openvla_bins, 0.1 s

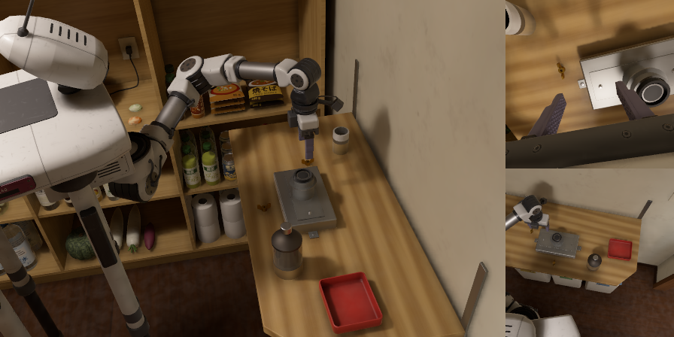R 146 -64 1414, 8 76 65, 14 64 -76, 76. Base. Camera 1007, -8 -76 -65

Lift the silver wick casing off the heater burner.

125 138 113 128 128 128 177 128 128 128
